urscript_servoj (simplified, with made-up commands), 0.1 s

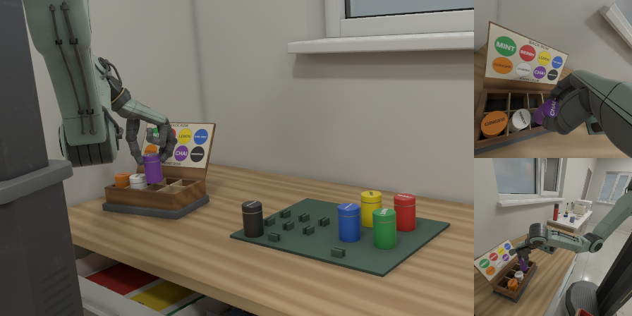R joints -36 32 81 -36 -99 66, 653 278 949, 1 1 -100, 76 -65 0, 37, tips 20 26 149, 31 82 150, 9 81 150, -14 51 67. Torso joints 692. Base. Camera -542 -577 1274, 87 44 -23, 43 -90 -8
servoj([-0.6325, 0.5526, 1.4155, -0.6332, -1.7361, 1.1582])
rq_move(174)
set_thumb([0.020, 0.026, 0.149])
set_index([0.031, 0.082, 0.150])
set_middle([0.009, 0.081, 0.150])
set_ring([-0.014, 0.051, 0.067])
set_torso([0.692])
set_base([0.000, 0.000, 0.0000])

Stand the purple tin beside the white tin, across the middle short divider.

servoj([-0.6324, 0.5392, 1.3827, -0.6288, -1.6973, 1.1865])
rq_move(206)
set_thumb([0.022, 0.044, 0.146])
set_index([0.029, 0.071, 0.147])
set_middle([0.008, 0.075, 0.147])
set_ring([-0.014, 0.050, 0.068])
set_base([0.000, 0.000, -0.0001])
